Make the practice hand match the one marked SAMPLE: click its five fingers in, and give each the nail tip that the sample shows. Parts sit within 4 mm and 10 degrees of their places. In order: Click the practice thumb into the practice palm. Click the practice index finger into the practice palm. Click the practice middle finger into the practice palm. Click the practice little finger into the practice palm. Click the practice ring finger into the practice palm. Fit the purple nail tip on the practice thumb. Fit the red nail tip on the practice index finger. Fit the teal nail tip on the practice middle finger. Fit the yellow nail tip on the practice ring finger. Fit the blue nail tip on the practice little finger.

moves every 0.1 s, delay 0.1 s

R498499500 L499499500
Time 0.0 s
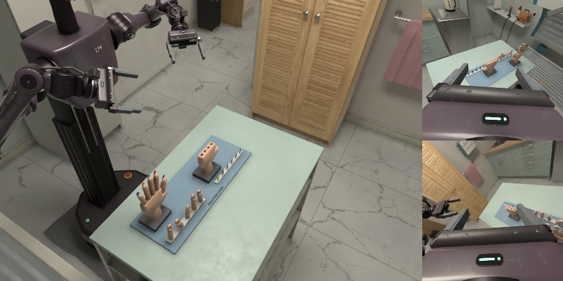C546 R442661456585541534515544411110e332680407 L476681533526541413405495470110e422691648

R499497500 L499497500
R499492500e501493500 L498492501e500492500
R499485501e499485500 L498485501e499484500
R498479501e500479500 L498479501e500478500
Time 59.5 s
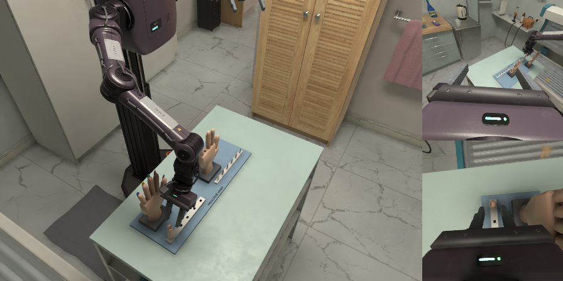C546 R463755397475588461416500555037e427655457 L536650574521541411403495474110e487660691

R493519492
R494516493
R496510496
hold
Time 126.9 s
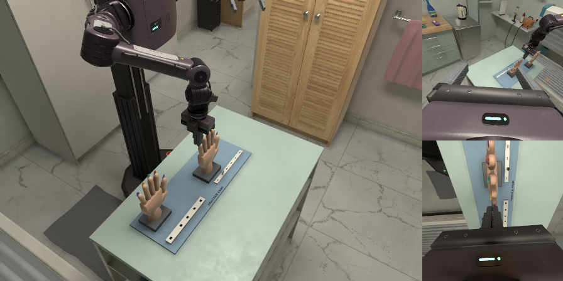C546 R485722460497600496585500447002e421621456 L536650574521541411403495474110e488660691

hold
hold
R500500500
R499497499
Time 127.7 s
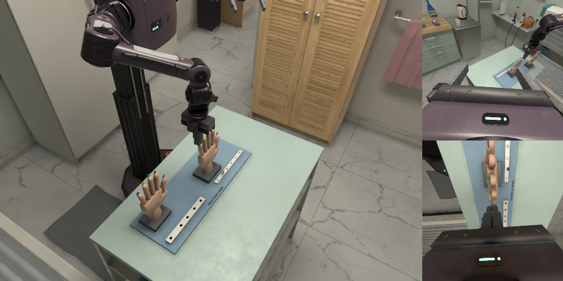C546 R485722460497600496585500447002e420621456 L536650574521541411403495474110e488660691

R499503500
R500504500
hold
hold
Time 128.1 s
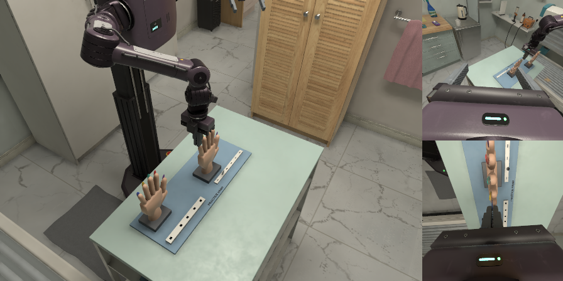C546 R485723460497600496585500447002e420622456 L536650574521541411403495474110e488660691

hold
R499501501
R499503501
R499503501
R499502500500500500514
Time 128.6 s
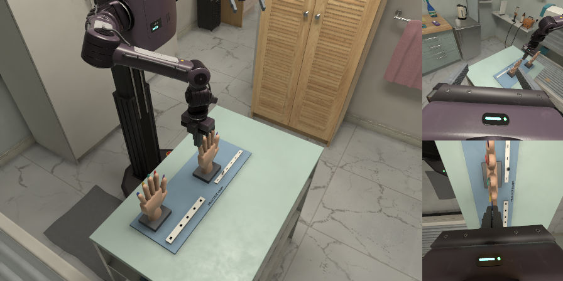C546 R485724460497600496585500447002e421622456 L536650574521541411403495474110e488660691

hold
hold
hold
hold
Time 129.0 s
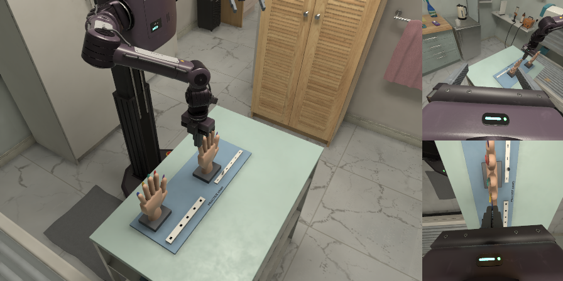C546 R485725460497600496585500447016e421622456 L536650574521541411403495474110e488660691

hold
hold
hold
hold
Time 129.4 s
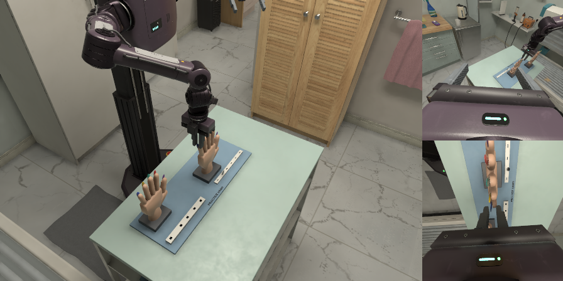C546 R485725460497600496585500447016e421622456 L536650574521541411403495474110e488660691

R499494501
R499486501
R498475503
R494466506
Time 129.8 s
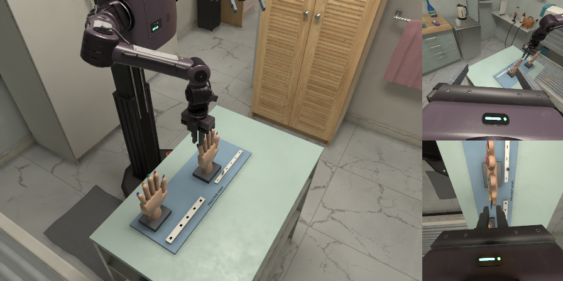C546 R485719461497600495585500447016e419620456 L536650574521541411403495474110e488660691

R485461513
R476461521501500500540e477485501
R469465525501500500540e473486502
R466471526500500500540e474486504
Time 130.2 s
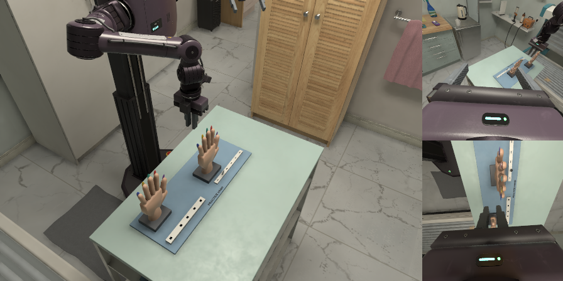C546 R478704467498600496585500447016e411615456 L536650574521541411403495475110e487660691

R473480521500500501540e482489504
R482488513500500501540e491494503
R491495506500500501540
R497499502500500501528
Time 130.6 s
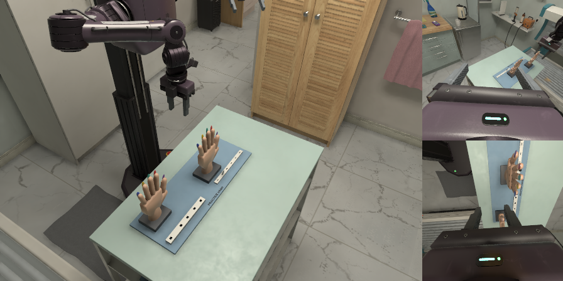C546 R468696475498600495585499447059e402611457 L536650574521541411403495475110e488660691

hold
hold
hold
hold
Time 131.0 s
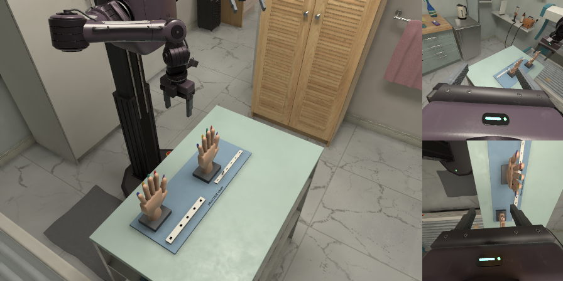C546 R468696475497600495585500447080e402611457 L536650574521541411403495474110e488660691

hold
hold
hold
R503505496501500499460
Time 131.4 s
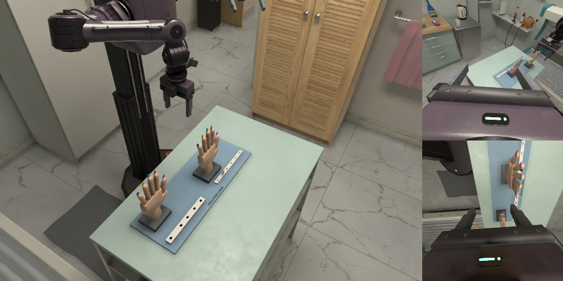C546 R468696475497600495585500447080e402611457 L536650574521541411403495474110e488660691

R509513490502501498460
R516524482504501497460
R523532476506501496460
R525536473506501496460
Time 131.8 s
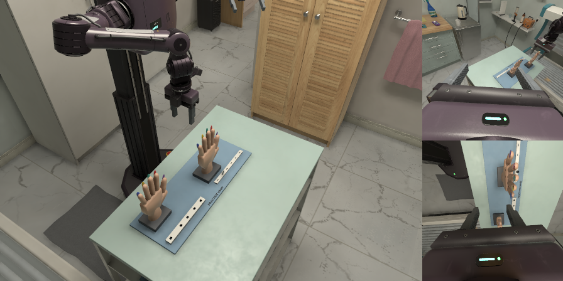C546 R475706468501600501584500446048e405615456 L536650574521541411403495474110e488660691

R524534475506501496472e517520495
R518525482504501496500e512518496
R510515489503500497500e507514497
R504506495e503509498
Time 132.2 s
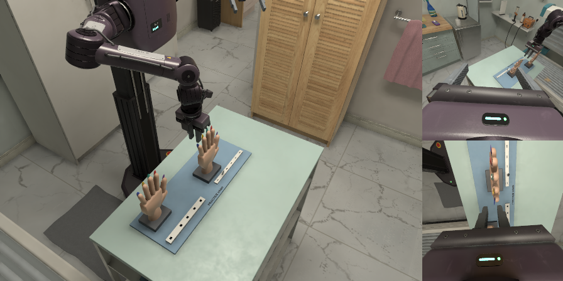C546 R483717460505600508584501445020e410621454 L536650573521541411403495474110e488660691

Re504503500
hold
hold
hold
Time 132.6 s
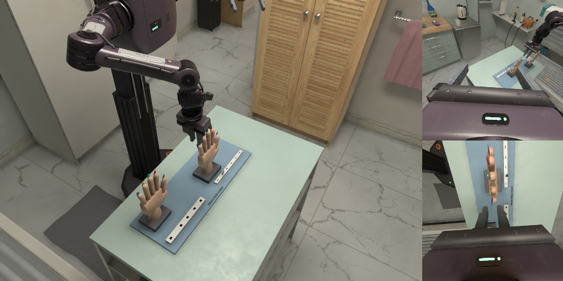C546 R484718459505599509584500445020e410623454 L536650574521541411403495474110e488660691

hold
hold
hold
R499505502499500500500
R500512502
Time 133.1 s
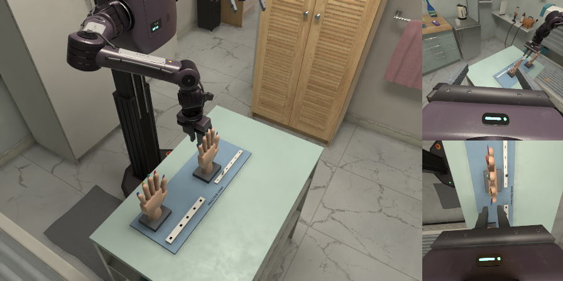C546 R484718459506599509584500445020e411623454 L536650574521541411403495474110e488660691

R500515502498500501500
R500513502
R499507502
R499501501
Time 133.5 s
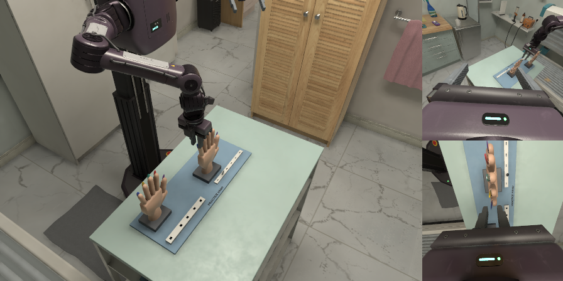C546 R484725460504600507584500445020e413625454 L536650574521541411403495474110e488660691

hold
R499499500500500500480
R499500500
hold
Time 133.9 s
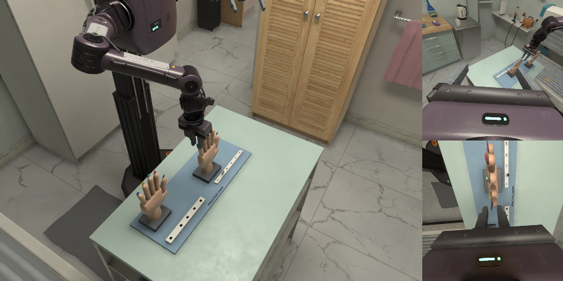C546 R484725460504600507584500445020e413625454 L536650574521541411403495474110e488660691

hold
hold
hold
hold
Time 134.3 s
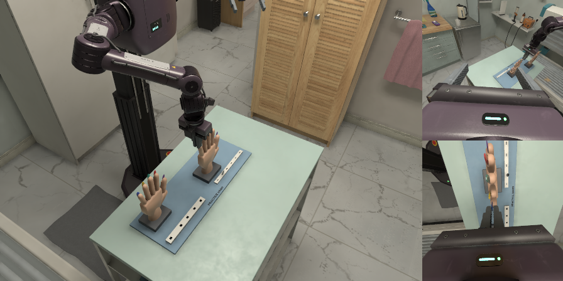C546 R485725460504600507584500445002e413625454 L536650574521541411403495474110e488660691

hold
R499498501496500502500
R500498501493500504500
R500499502493500504500
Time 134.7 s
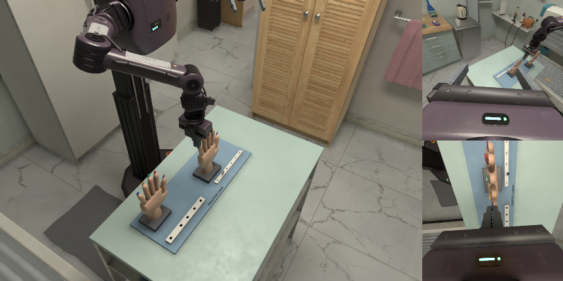C546 R485724460501600501584500445002e416624454 L536650574521541411403495474110e488660691

R500499502494500504500
R499500501496500503500
R499501501
hold
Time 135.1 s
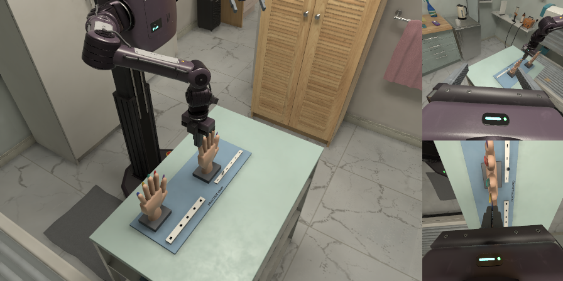C546 R485725461497600495584500445002e421623455 L536650574521541411403495474110e488660691

hold
R498501500500500500514
hold
hold
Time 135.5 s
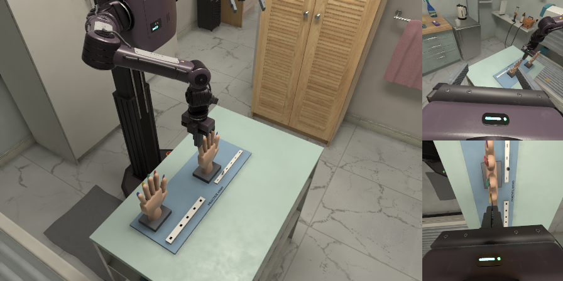C546 R485725461497600495584500445002e421623455 L536650574521541411403495474110e488660691

hold
hold
hold
hold
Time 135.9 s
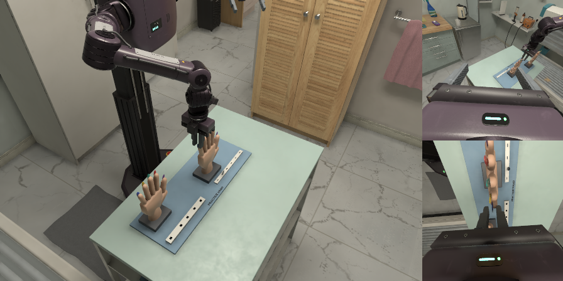C546 R485725461497600495584500445016e421623455 L536650574521541411403495474110e488660691

R499499501
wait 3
R499493500
R499486501
R497475503
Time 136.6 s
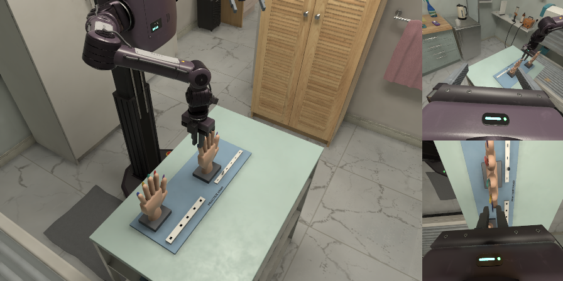C546 R485723461497600495584500445016e420622456 L536650574521541411403495474110e488660691

R494466506
R485462513501500500500
R476462520501500499540e475485501
R468466525500500500540e472481503
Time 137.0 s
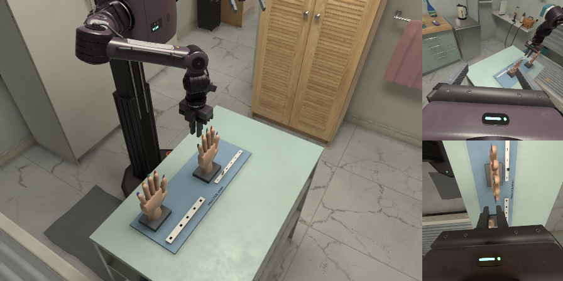C546 R482711464497600496584500445016e415618456 L536650574521541411403495475110e487660691

R466471527500500501540e474485503
R473479521500500501540e481489503
R483487513500500501540e490488504
R492494506500501501540e497490504
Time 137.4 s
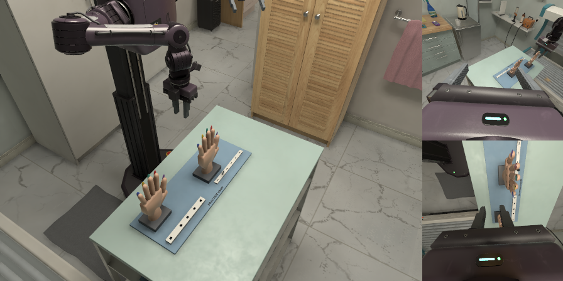C546 R469697475498600495584499445046e402611457 L536650574521541411403495475110e488660691

R497498502500500501527e501496502
R499500500
hold
hold
